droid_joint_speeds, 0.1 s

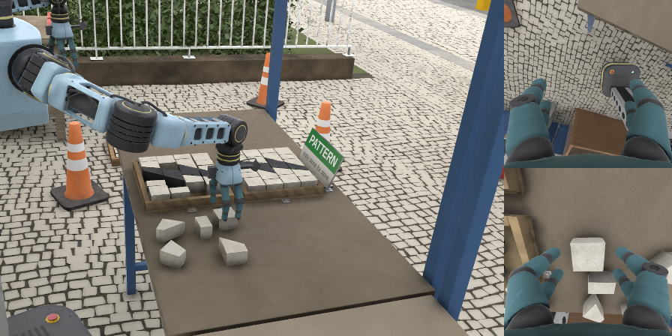R joints 58 77 -73 91 -97 75 -60, 443 -453 900, 0 0 -100, -28 -96 0, 77, tips 18 -46 131, 19 47 131, -19 46 131, -19 -47 131. L joints 107 95 -93 121 -84 103 -63, 352 404 1090, 0 0 -100, 0 -100 0, 112, tips 19 66 131, 19 -66 131, -19 -66 131, -19 66 131. Torso joints 753. Base. Camera -347 -1484 1646, 58 69 -44, 78 -62 7

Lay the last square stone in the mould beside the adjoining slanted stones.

[-0.08, -0.05, -0.03, -0.07, -0.03, -0.11, -0.01, 0.52, 0.000, 0.038, 0.000, 0.000, -0.034, 0.000, 0.000, -0.035, 0.000, 0.000, 0.035, 0.000, 0.00, 0.00, 0.00, 0.00, 0.00, 0.00, 0.00, 0.00, 0.000, 0.000, 0.000, 0.000, 0.000, 0.000, 0.000, 0.000, 0.000, 0.000, 0.000, 0.000, 0.000, 0.000, 0.000, 0.00]
